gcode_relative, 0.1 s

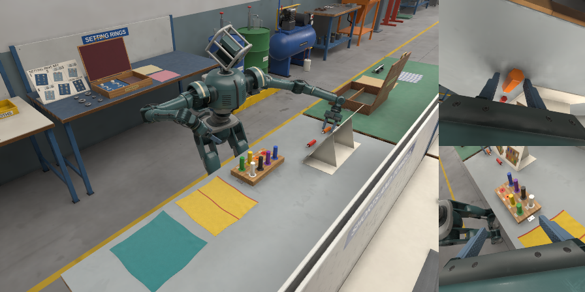R 393 -321 1099, 11 70 -71, 98 -17 -2, 110. L 403 585 836, 14 -57 -81, 97 26 -1, 51. Base. Camera 1521 -1003 1889, -71 45 -54, 55 84 -3

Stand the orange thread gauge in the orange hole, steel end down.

T2 G91 G1 X0.9 Y0.3 Z0.5 A0.3 B0.3 C0.0 S10.6
